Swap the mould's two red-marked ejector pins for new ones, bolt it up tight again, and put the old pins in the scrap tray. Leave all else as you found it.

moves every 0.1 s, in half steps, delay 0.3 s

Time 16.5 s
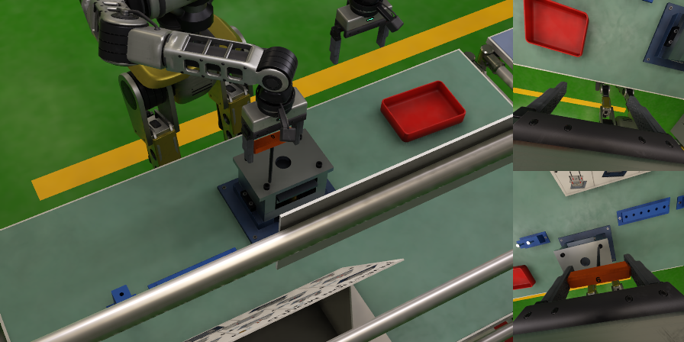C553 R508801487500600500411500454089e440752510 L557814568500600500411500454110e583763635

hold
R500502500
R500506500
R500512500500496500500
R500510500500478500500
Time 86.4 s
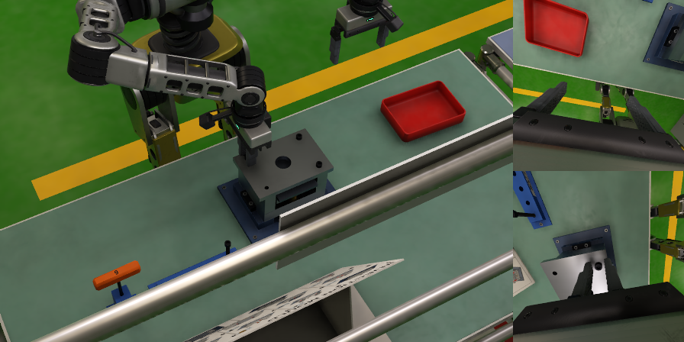C553 R497831506500600500459500591022e427758504 L557814568500600500411500454110e583763635

hold
R500500500500498500478
R500500500500484500500
R500500500500464500500
R500500500500430500500e498506499
R500500500500400500500
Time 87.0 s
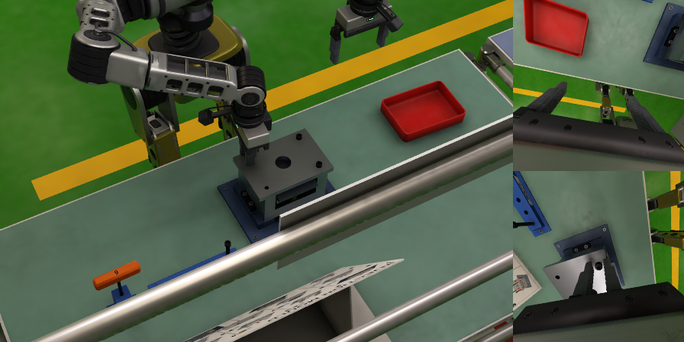C553 R497831506500600500463500593012e427757505 L557814568500600500411500454110e583763635

R500500500500386500500
R500500500500382500500
R500500500502382501500
R500500500502382501500
R500500500500382500500e498510496
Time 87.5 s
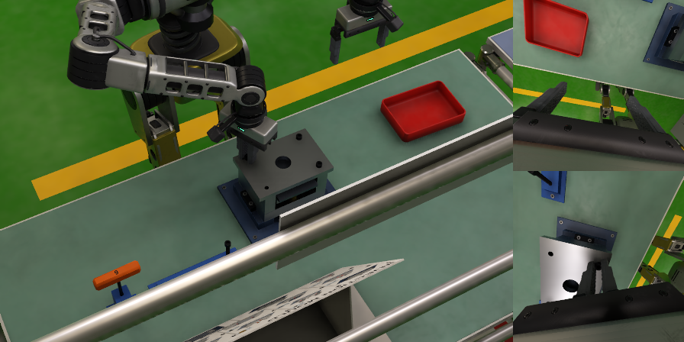C553 R497831505500600500412500548012e426760504 L557814568500600500411500454110e583763635

R500500500500382500500
R500500500500382500500
R500500500500382500500
R500500500502382501500
R500500500502382501500e500510497
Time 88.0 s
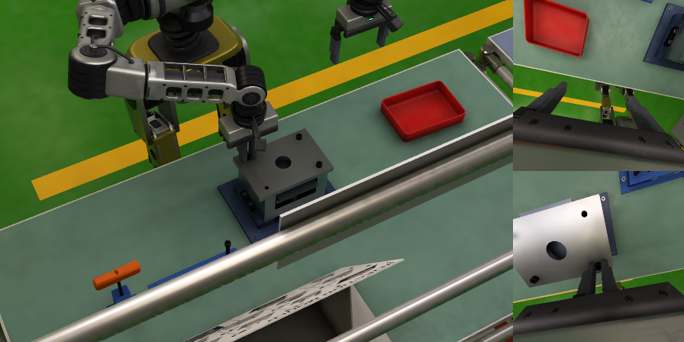C553 R497831505500600500417500445012e426764502 L557814568500600500411500454110e583763635

R498500499500382500500
R498500499500382500500
R498500499500382500500
R498500499500382500500
R498500499502382501500e501506498
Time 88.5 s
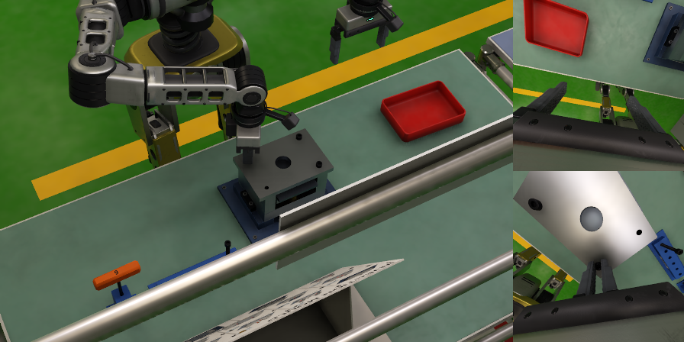C553 R497831506500600500509500400012e426768501 L557814568500600500411500454110e583763635

R498500499502382501500
R498500499500382500500
R498500499500382500500
R498500499500382500500
R500500500500382500500e503504500
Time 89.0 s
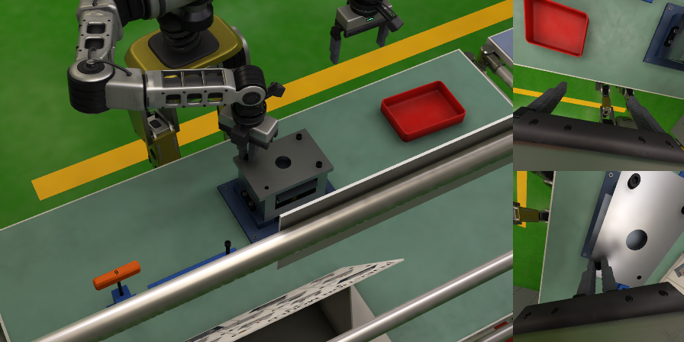C553 R497831506500600500592500462012e425771500 L557814568500600500411500454110e583763635

R500500500499382502500
R500500500500382500500
R500500500502382501500
R500500500500390500500
R500500500500430500500
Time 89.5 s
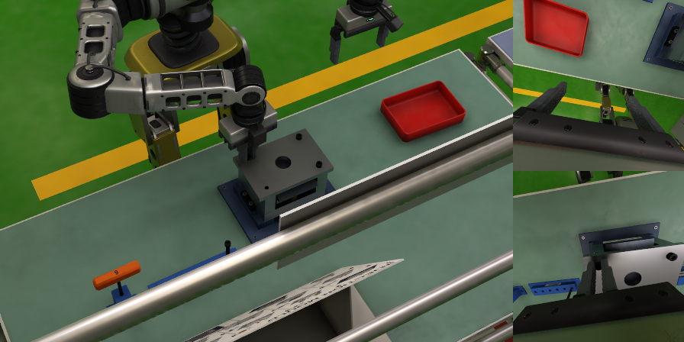C553 R497830506500600500577500563012e425774499 L557814568500600500411500454110e583763635

R500500500500474500500
hold
hold
R500500500500516500510
R500500500500536500500e502492501
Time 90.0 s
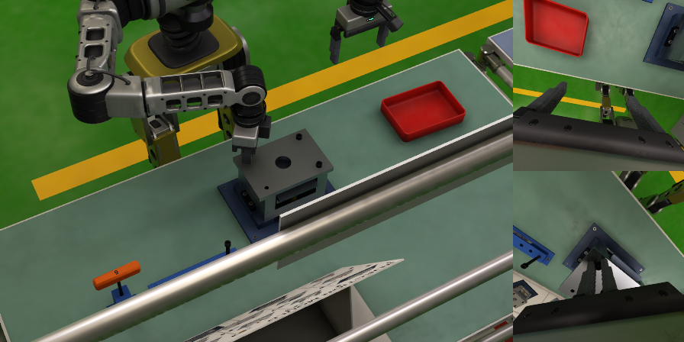C553 R497830506500600500514500599012e425776499 L557814568500600500411500454110e583763635

R500500500500570500500
R500500500500600500500
R500500500500614500500e503488503
R500500500500618500500
R500500500500618500500
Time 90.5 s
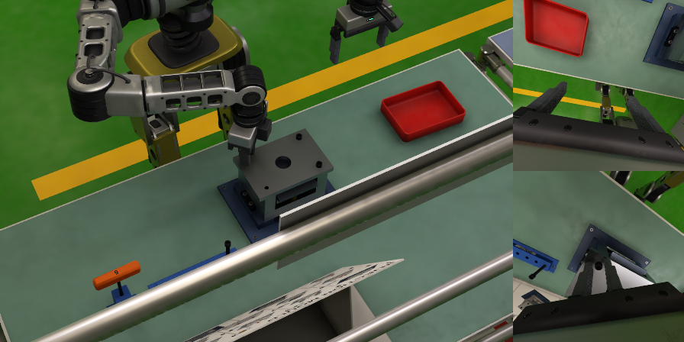C553 R497830505500600500532500595022e425775499 L557814568500600500411500454110e583763635

R500502500500618500500
R500500500500618500500
R500498500500618500500e500484503
R500500500500618500500
R500500500498618499500
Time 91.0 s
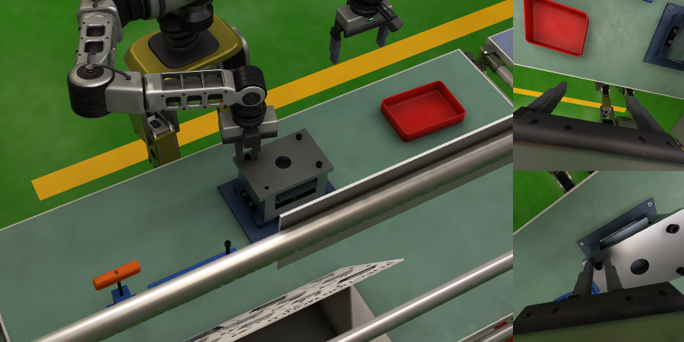C553 R497831505500600500600500509022e425773500 L557814568500600500411500454110e583763635

R500500500500618500500
R500500500500618500500e502484504
R500500500500618500500
R500500500499618502500
R500500500500618500500
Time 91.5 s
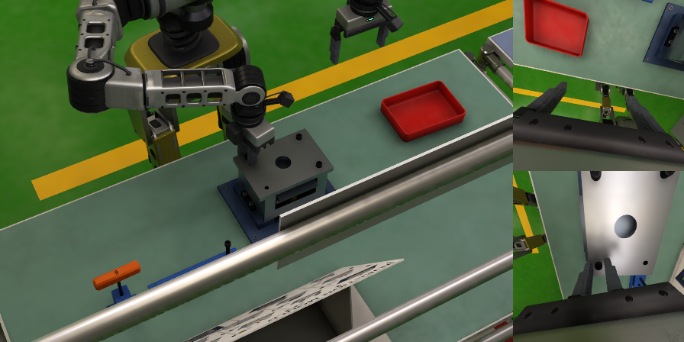C553 R497831505500600500555500416022e425770500 L557814568500600500411500454110e583763635

R500500500498618499500
R500500500498618499500e501482506
R500500500500618500500
R500500500500618500500
R500500500500618500500
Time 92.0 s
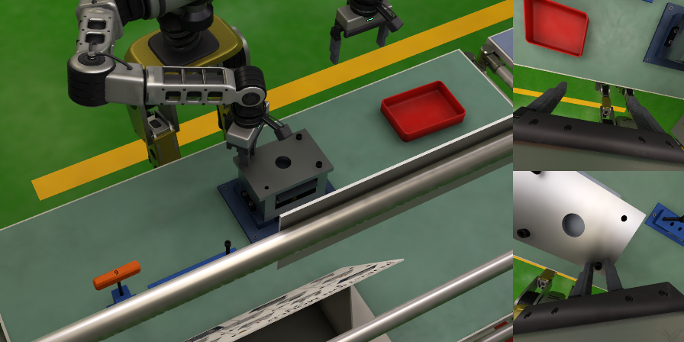C553 R497831505500600500452500412022e425767501 L557814568500600500411500454110e583763635

R500500500500618500500e504478508
R500500500500618500500
R500500500500618500500
R500500500500618500500
R500500500500618500500
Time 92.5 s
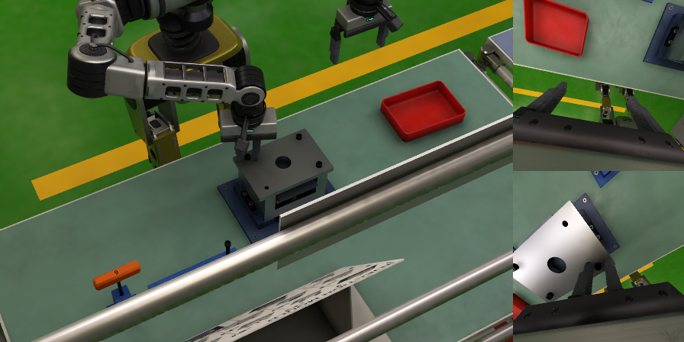C553 R497831506500600500400500501022e426762503 L557814568500600500411500454110e583763635

R500500500500610500500
R500500500500570500500
hold
R500500500500504500500
hold
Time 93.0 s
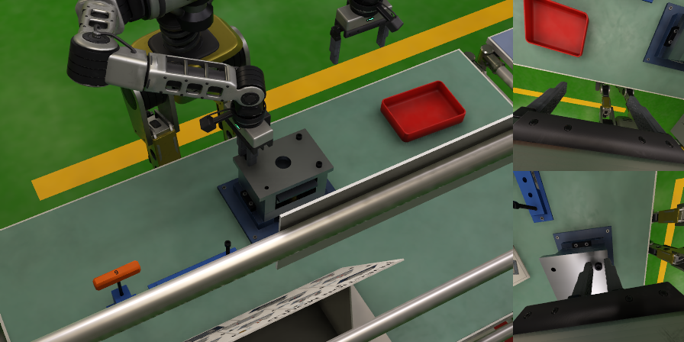C553 R497831506500600500452500588022e427758504 L557814568500600500411500454110e583763635

hold
R500500500500484500478
R500500500500462500500
R500500500500430500500
R500500500500400500500e497512495
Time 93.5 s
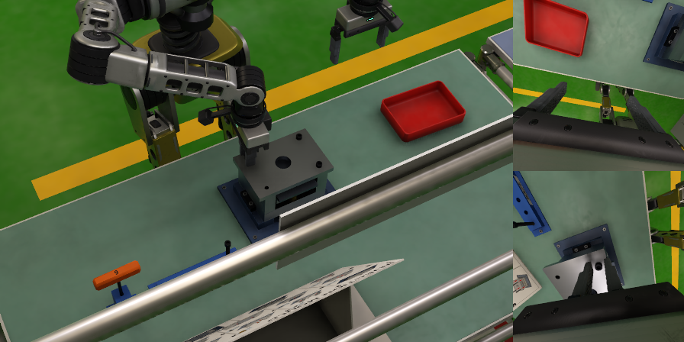C553 R497831506500600500462500592016e427757505 L557814568500600500411500454110e583763635

R500500500500386500500
R500500500500382500500
R500500500500382500500
R500500500500382500500
R500500500500382500500e498512496
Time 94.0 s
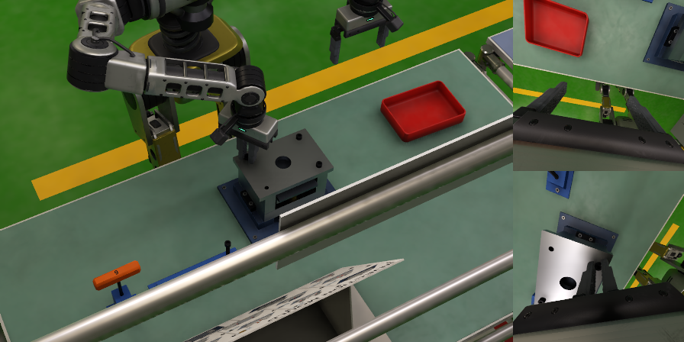C553 R497831505500600500408500538012e426760503 L557814568500600500411500454110e583763635

R500500500502382501500
R500500500499382502500
R500500500500382500500
R500500500500382500500
R500500500500382500500e500508497
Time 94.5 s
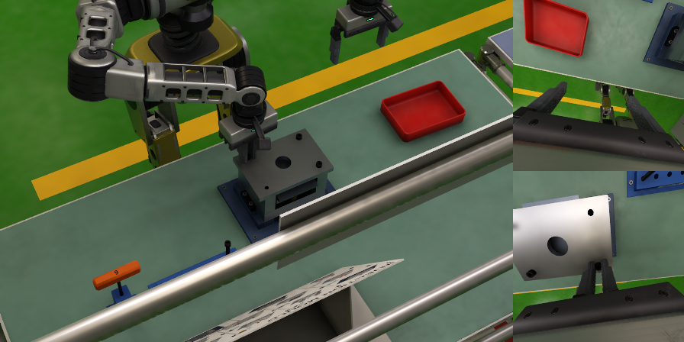C553 R497831505500600500423500436012e426765502 L557814568500600500411500454110e583763635

R500500500500382500500
R500500500500382500500
R498500499502382501500
R498500499502382501500
R498500499500382500500e498508499
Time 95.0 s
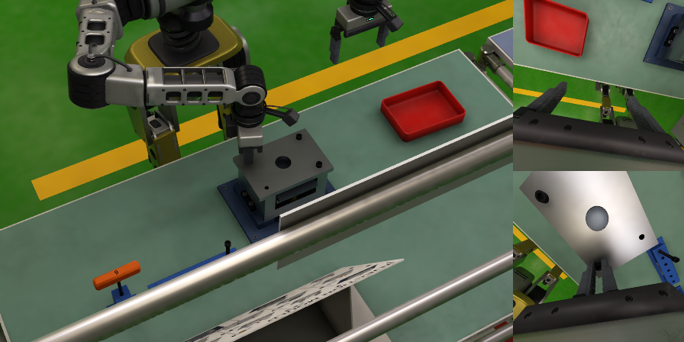C553 R497831506500600500520500402012e425768501 L557814568500600500411500454110e583762635

R498500499500382500500
R500500500500382500500
R500500500500382500500
R500500500500382500500e501506498
R500500500500382500500
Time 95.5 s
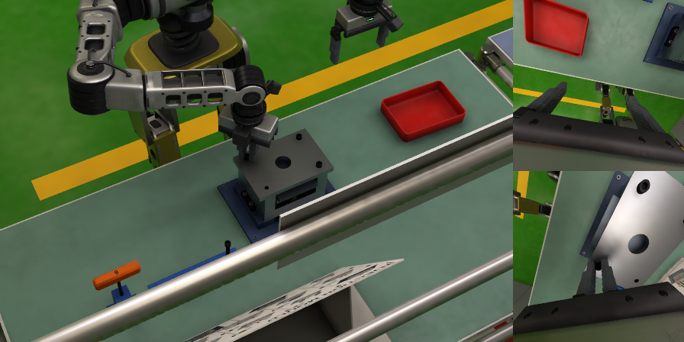C553 R497830506500600500596500472012e425772500 L557814568500600500411500454110e583763635

R500500500500382500500
R500500500500382500500
R500500500500382500500e503506500
R500500500500388500500
R500500500499428502500
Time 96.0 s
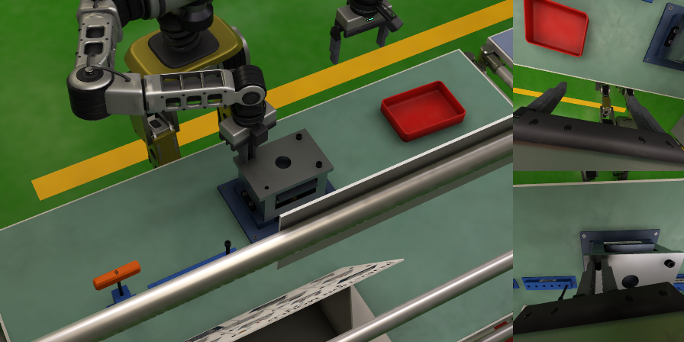C553 R497830506500600500570500571012e425775499 L557814568500600500411500454110e583763635

hold
R500500500500496500500
hold
hold
R500500500500516500510
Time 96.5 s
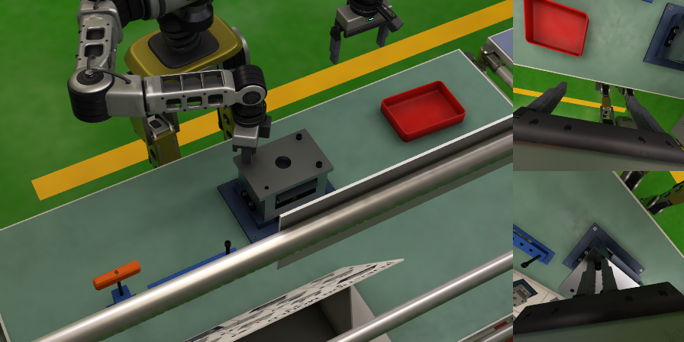C553 R497830506500600500513500599012e425776499 L557814568500600500411500454110e583763635

R500500500500536500500
R500500500500570500500
R500500500500598500500e499488502
R500500500500612500500
R500500500500616500500
R500500500500616500500
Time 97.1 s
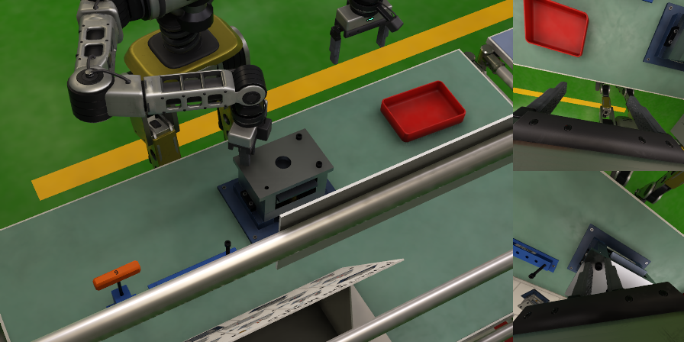C553 R497830505500600500540500592022e425776499 L557814568500600500411500454110e583763635

R500500500500616500500
R500502500500616500500e500486503
R500502500498616499500
R500498500498616499500
R500500500500616500500
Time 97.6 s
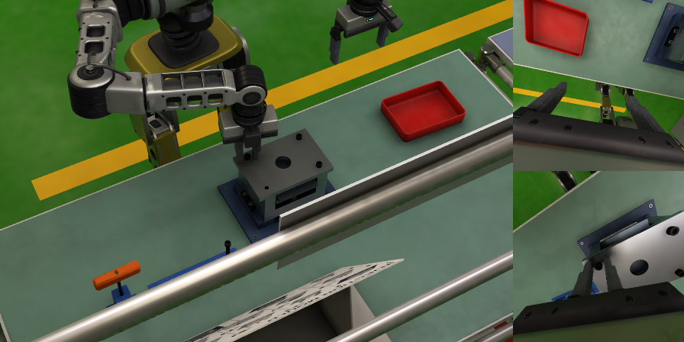C553 R497830506500600500599500512022e425774499 L557814568500600500411500454110e583763635

R500500500500616500500
R500500500500616500500e502484504
R500500500500616500500
R500500500498616499500
R500500500498616499500
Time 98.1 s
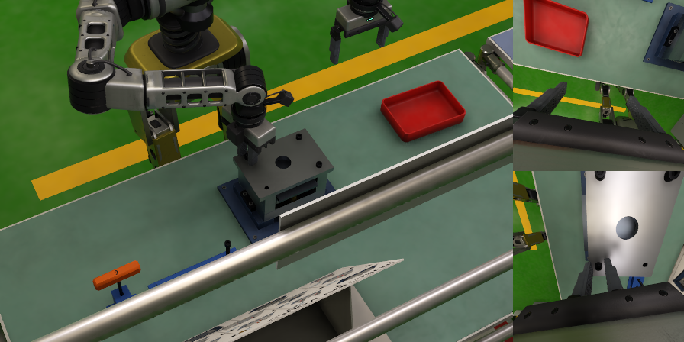C553 R497831506500600500559500419022e425771500 L557814568500600500411500454110e583763635

R500500500500616500500
R500500500500616500500e503482505
R500500500500616500500
R500500500500616500500
R500500500500616500500
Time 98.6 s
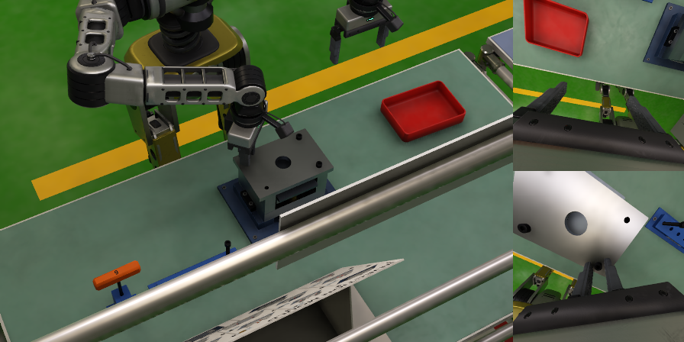C553 R497831506500600500458500409022e425768501 L557814568500600500411500454110e583763635

R500500500500616500500
R500500500500616500500e504478508
R500500500500616500500
R500500500499616502500
R500500500499616502500
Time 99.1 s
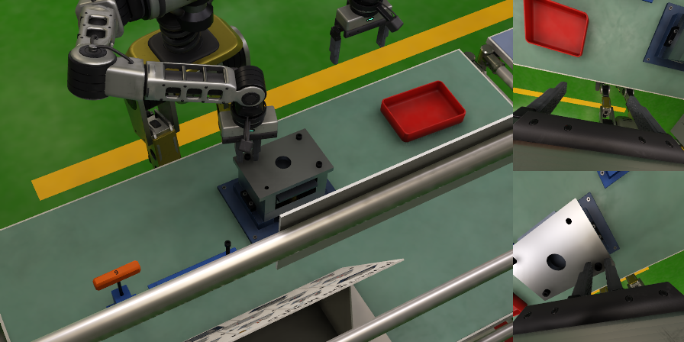C553 R497831506500600500400500493022e426764502 L557814568500600500411500454110e583763635

R501500498498608499500
R500500500500570500500
R499500502500526500500
R500500500500504500500
hold
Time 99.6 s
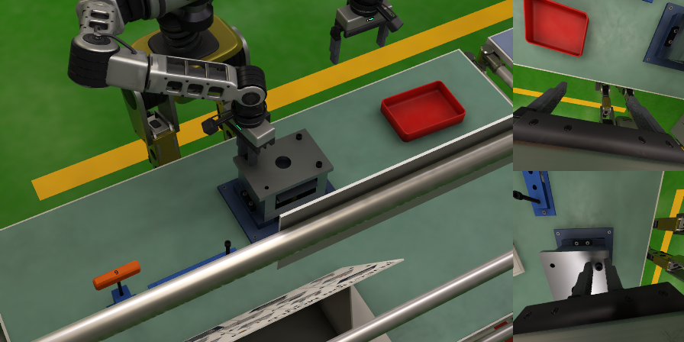C553 R497831505500600499444500583022e427759504 L557814568500600500411500454110e583763635

R500500500500496500478
R500500500500484500500
R500500500500466500500
R500500500500432500500
R500500500500400500500
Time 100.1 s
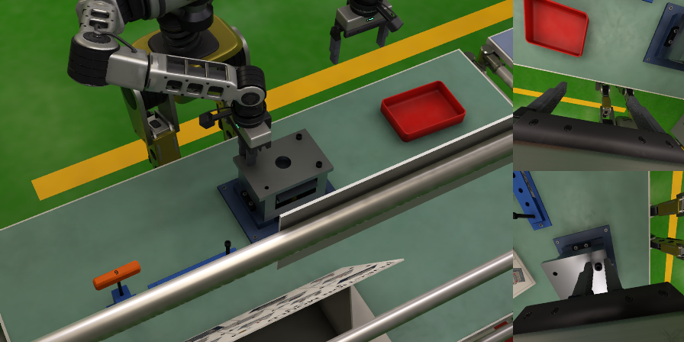C553 R497831506500600500453500588012e427758504 L557814568500600500411500454110e583763635

R500500500500386500500e497512495
R500500500500384500500
R500500500502384501500
R500500500502384501500
R500500500500384500500
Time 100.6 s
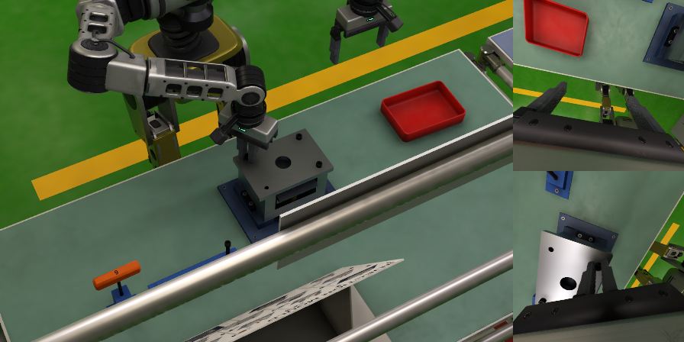C553 R497831506500600500408500539012e426761503 L557814568500600500411500454110e583763635

R500500500500384500500
R500500500500384500500e500510497
R500500500500384500500
R500500500500384500500
R500500500502384501500
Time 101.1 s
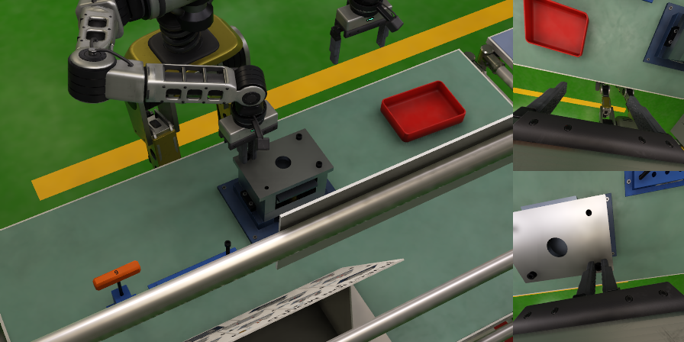C553 R497831506500600500421500439012e426766501 L557814568500600500411500454110e583763635

R500500500502384501500e500510497
R500500500500384500500
R500500500500384500500
R500500500502384501500
R500500500502384501500e501508498
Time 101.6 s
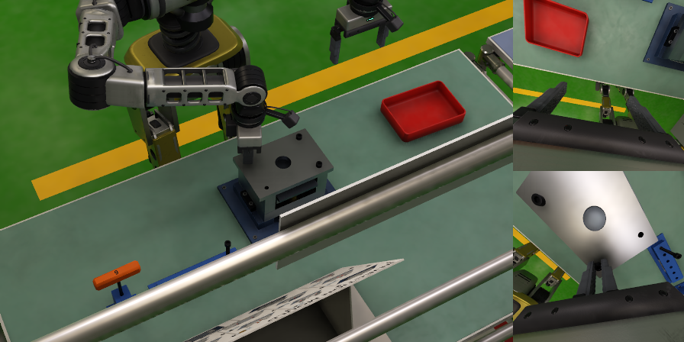C553 R497831506500600500515500401012e426769500 L557814568500600500411500454110e583763635

R500500500500384500500
R500500500500384500500
R500500500502384501500
R500498500502384501500e498506499
R500498500500384500500
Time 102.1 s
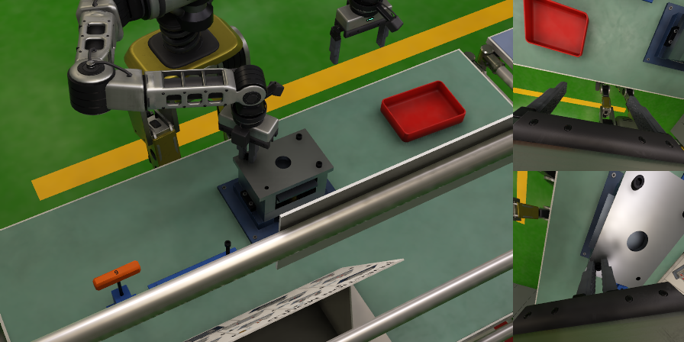C553 R497831506500600499594500465012e425772500 L557814568500600500411500454110e583763635

R500496500500384500500
R500496500500384500500
R500494500500384500500e500500500
R500498500502392501500
R500498500502430501500
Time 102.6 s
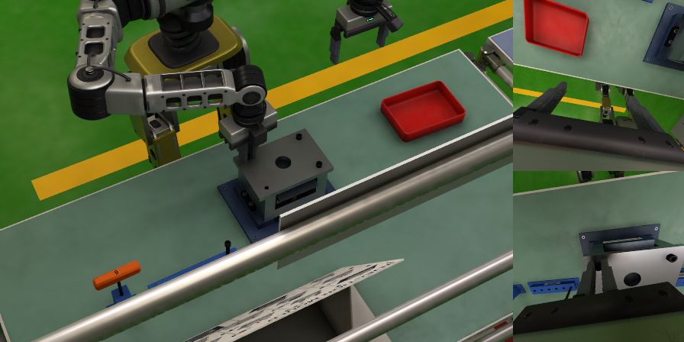C553 R497830506500600500576500565012e425775499 L557814568500600500411500454110e583763635

R500500500
hold
hold
R500490500500520500500
R500480500498544499500
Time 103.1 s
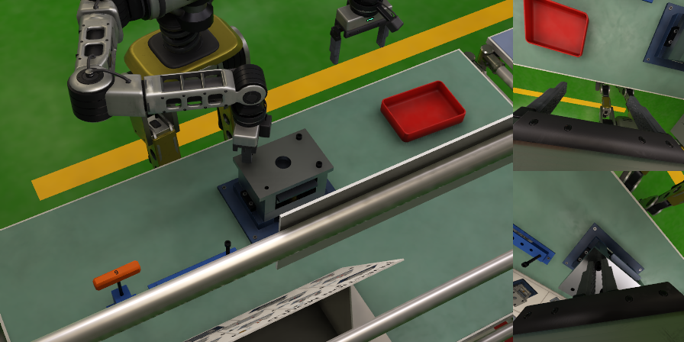C553 R497830505500600500513500599012e425776499 L557814568500600500411500454110e583763635

R500468500498572499500
R500462500500592500500
R500460500502600501500e502470507
R500460500500602500500e499468507
R500460500500602500500e501468508
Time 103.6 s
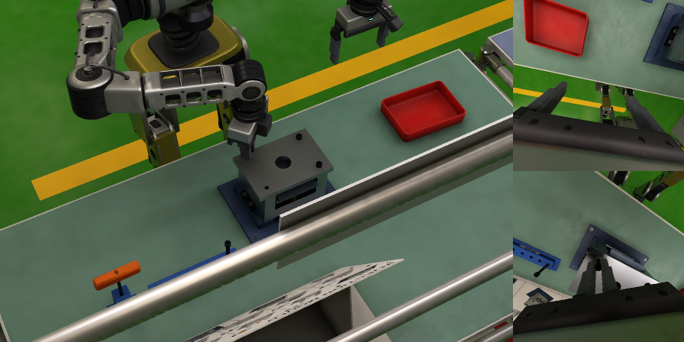C553 R497826505500600500542500591012e425774499 L557814568500600500411500454110e583763635

R500460500500602500500
R500458500500604500500
R500456497500604500500
R494462485500602500500
R488472467500602500500e488476508
